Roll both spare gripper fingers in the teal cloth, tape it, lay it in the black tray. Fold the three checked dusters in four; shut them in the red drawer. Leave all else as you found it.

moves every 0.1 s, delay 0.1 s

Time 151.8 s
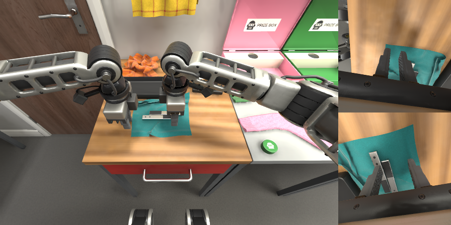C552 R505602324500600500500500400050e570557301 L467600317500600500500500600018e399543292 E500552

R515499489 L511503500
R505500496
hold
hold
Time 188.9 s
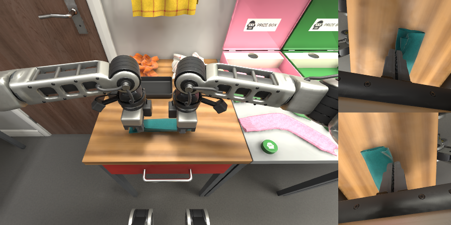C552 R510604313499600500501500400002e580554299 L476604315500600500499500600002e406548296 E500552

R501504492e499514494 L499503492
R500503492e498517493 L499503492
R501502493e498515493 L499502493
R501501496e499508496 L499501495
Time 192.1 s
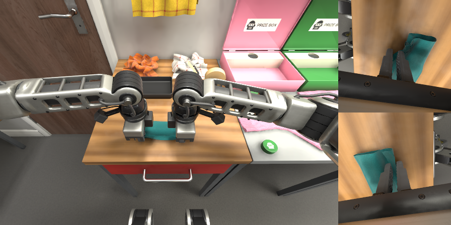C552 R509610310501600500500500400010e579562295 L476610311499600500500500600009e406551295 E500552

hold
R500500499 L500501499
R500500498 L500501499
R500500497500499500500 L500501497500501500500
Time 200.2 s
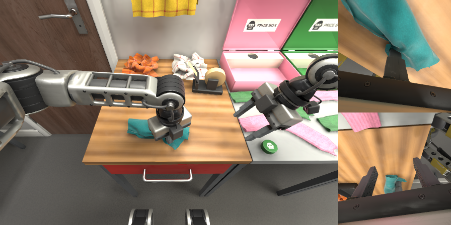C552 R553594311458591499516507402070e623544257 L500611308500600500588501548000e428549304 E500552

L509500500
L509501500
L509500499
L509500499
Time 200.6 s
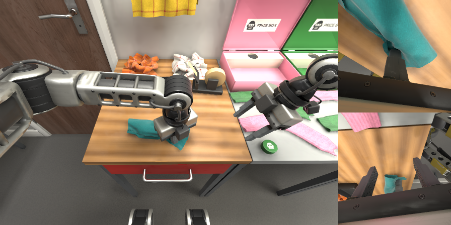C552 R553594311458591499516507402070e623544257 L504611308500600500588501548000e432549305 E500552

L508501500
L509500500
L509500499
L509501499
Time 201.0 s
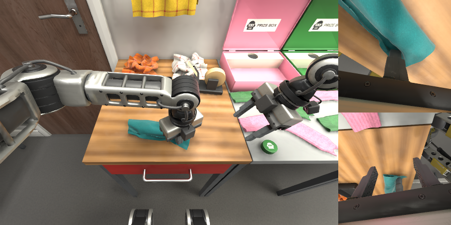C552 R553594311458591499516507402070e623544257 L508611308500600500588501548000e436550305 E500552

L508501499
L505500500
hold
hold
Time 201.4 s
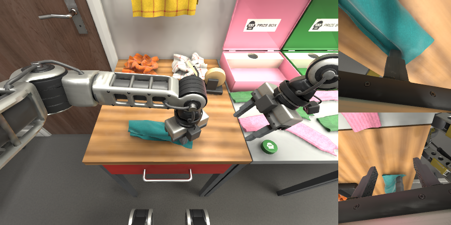C552 R553594311458591499516507402070e623544257 L511611307499600500588501548000e439550305 E500552

hold
R496502499500501502460 L499495502
R492505499500502504460 L497490503501501500500
R489506498499502504460 L496488504
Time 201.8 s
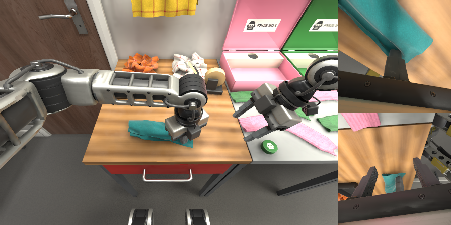C552 R551594310456590500515507401070e623544257 L510609308500600500588500548000e439549305 E500552

R487505498499502503500 L494489504
R482506499499502503500 L491492504500500499500
R477507499499502502500 L488496503
R474507498499502502460 L486498503
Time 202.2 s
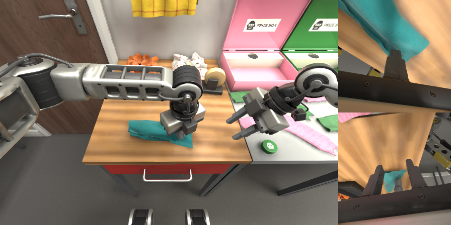C552 R545597310452588500512506401031e622547258 L507605309501600501588499547000e436547306 E500552

R472507498499502502470 L485499503
R472507498499502502500 L484500504
R471507498 L484500504
R471507498500501502500 L485499503
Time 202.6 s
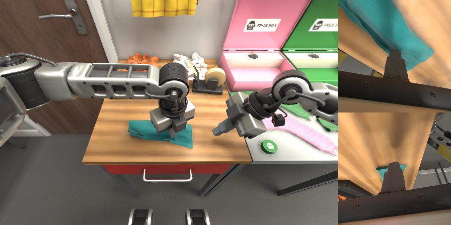C552 R533600309450586500509505401000e618554264 L501605311501600501588499547000e429546305 E500552

R472507498499502502500e487512514 L485499503
R473507498499502502500 L486500503
R475506498499502502500 L487500503
R479507498 L491500502
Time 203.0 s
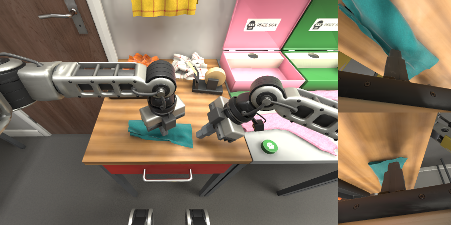C552 R520603308447585500507504400000e612559270 L494604312501600501588499547000e423546304 E500552

R484507498 L495501501
R487506499
R489506499 L499501500
R489506498 L500501500
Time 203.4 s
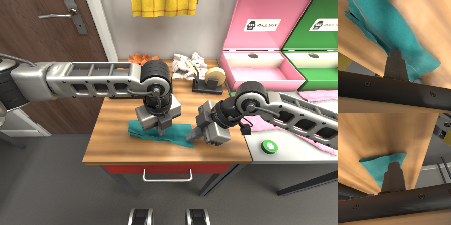C552 R514606307447585500506504400000e607564273 L492605313501600501588499547000e420545303 E500552

R489506498 L500502500
R489506498
R490506499 L499501500
R493504499
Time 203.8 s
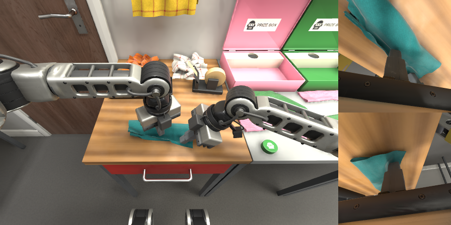C552 R509608307447585500506504400000e603567275 L492605313500600501588499547000e420546303 E500552

hold
R500500500
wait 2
R500501500
R500502500
R500503500
R500504500
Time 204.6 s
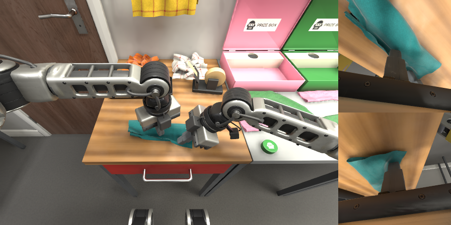C552 R508609307447584500506504400000e602568275 L492605313500600501588499547000e420546303 E500552

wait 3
L502502499
R500503500 L503504499
L503505499499499501500
L502504498
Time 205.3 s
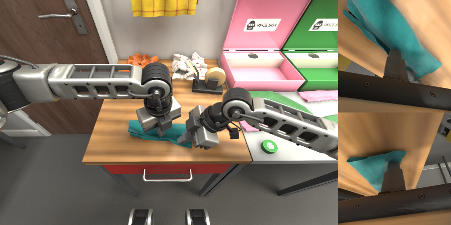C552 R508609307446584500506504400000e602568275 L493606312500600501588499547000e421546303 E500552

L502504496
L501506495
L500507494
L499509493
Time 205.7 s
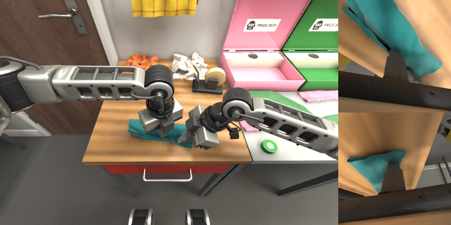C552 R508609307446584500506504400000e602568275 L494607312500600501588500548000e422547303 E500552

L498510493
L498507495
L495502497
R500502500 L492501499
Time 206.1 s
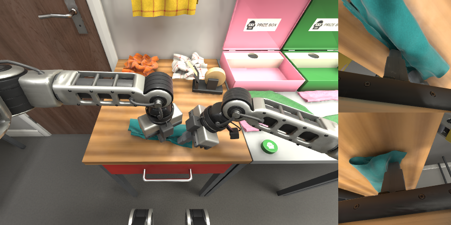C552 R508609307446584500506504400000e602568275 L493609309500600500588500548000e422548302 E500552

L490501500
R500503500 L489500501
L489500501
L489500501
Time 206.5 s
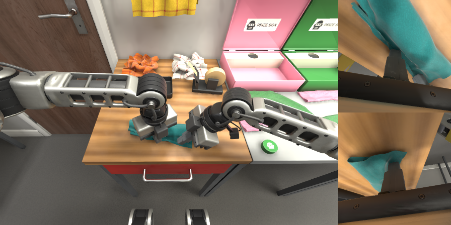C552 R508609307446584500506504400000e602568275 L489610308500600500588500548000e418548301 E500552

L489500502
L489500502
L489500501
L490500501
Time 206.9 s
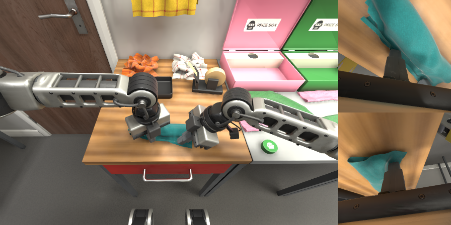C552 R508609307446584500506504400000e602568275 L484610309500600500588500548000e413548299 E500552

L494500501
hold
hold
L499501500
L499502499
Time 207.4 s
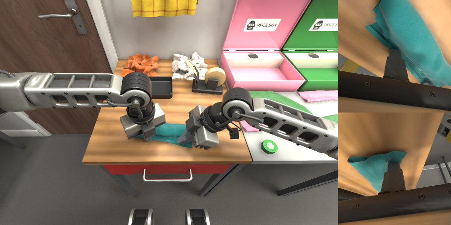C552 R508609307446584500506504400000e602568275 L481610309500600500588500548000e411547298 E500552

L499502498500501500500
L499501498
L499501497
L499501496
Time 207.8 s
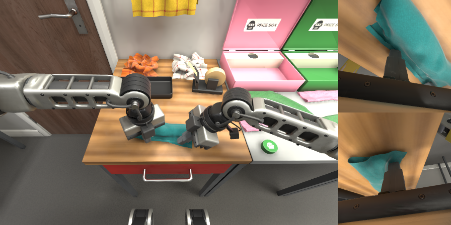C552 R508609307446584500506504400000e602568275 L481610309500600500588500547000e410547298 E500552

L498501495
L498501495
L498501494
L499501495e498497500
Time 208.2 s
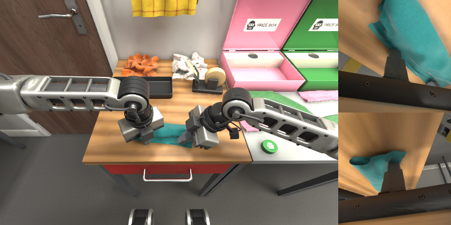C552 R508609307446584500506504400000e602568275 L480610307500600500588500547000e409548297 E500552

L499501497
hold
hold
hold
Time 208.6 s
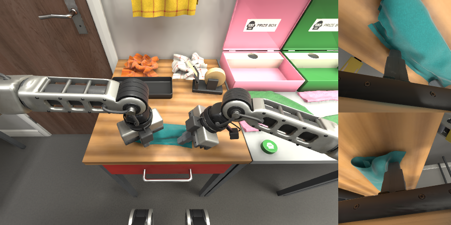C552 R507609307446584500506504400000e602568275 L480611305500600500588500547000e409547297 E500552

R502498500500500499540 L499496500500500500540
R504493500500499499540 L499491500500500500540
R506489500500499500540 L500488502500499500540
R509489500500500500540 L502488503500498500532
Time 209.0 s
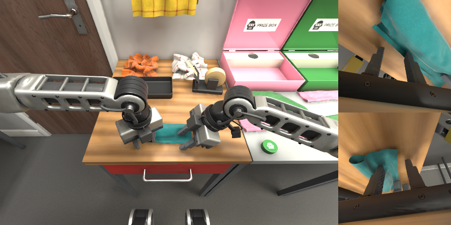C552 R509607307447585500506504400053e602567275 L480608305500600500588500547054e409546297 E500552

R514489499501499500535 L503490504500493500500
R519489498501498500500 L504491506500488500500
R523490498501498500500 L505491507500485500500
R524491498501498500500 L506492507500485500500
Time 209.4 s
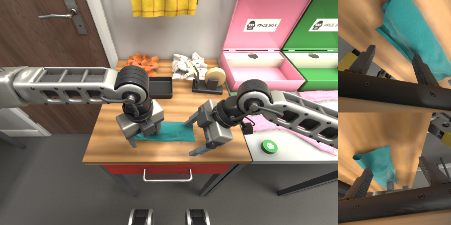C552 R516603306447585500508505400090e607563273 L481604307500600500581500558072e409545298 E500552

R525491497501498500500 L506492507500485500500
R525490497501498500500 L506492507500484500500
R524491498501498500500 L506493507500484500500
R523492497501498500500 L506494508500484500500
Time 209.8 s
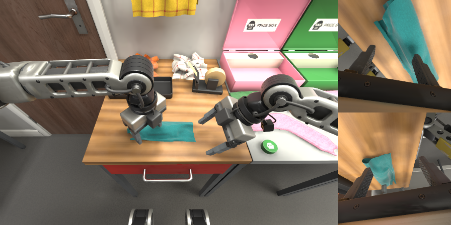C552 R526598305447585500511507401090e615557266 L484600310500600500565500576072e412544300 E500552

R523494497 L507497507500484500500
R522495496500499500500 L508499507500484500500
R521496496501499500500 L509500507500484500500
R520497496501499500500 L508501507500484500500
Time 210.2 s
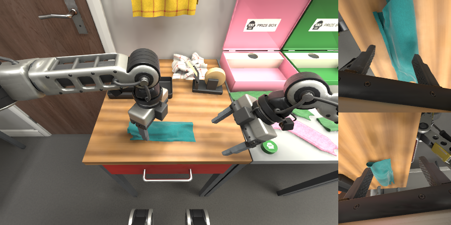C552 R536596303447585500513508401090e621550259 L487599313500600500545500589072e415545301 E500552

R520498496500499500500 L509502506500484500500
R520498496500499500500 L509502506500483500500
R520497496501499500500 L509501506500483500500
R518497496 L508501506500485500500
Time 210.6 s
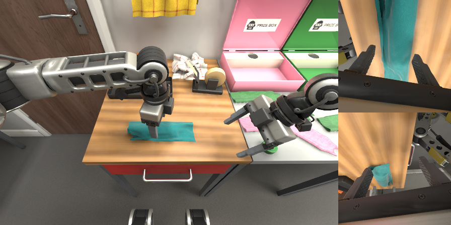C552 R545595302447585500514509401090e625543252 L491599316500600499521501598072e420546302 E500552

R511498497500499500500 L505501504501491500500
R504500499
L500500500500499500500
hold
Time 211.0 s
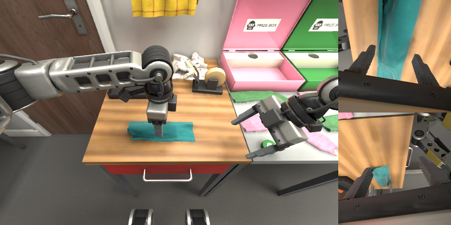C552 R549594301447585500515509402090e627539248 L493600317500600500510500600072e422547303 E500552

hold
L500505502500499499490
L500510503500497499500
L500511504500496500500
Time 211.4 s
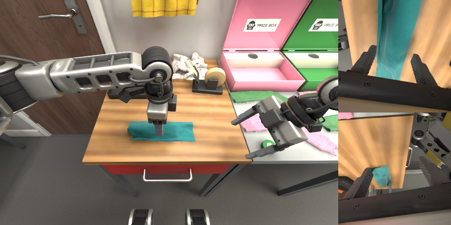C552 R549594301447585500515509402090e627539248 L493601318501600500508500600062e422547303 E500552

L501510503500496500500e501502500
L501510502e501501500
L500509501
L500509500
